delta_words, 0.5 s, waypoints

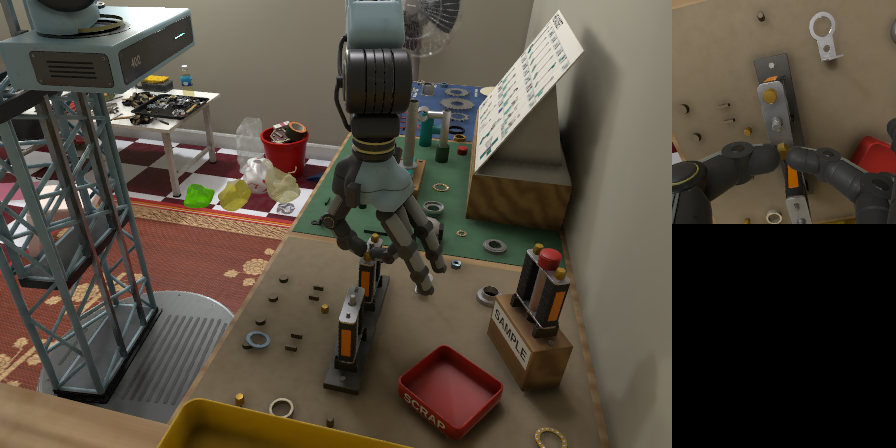R 54 474 651, 0 100 0, 87 0 -50, 5, tips 0 -16 158, 30 106 170, 0 12 160, -30 109 169. Base. Camera 1359, 0 54 84, 100 0 0

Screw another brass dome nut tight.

R left 1 near 1 cw 49 close 5t500505498i500491506m500492497r500491506 B500500500
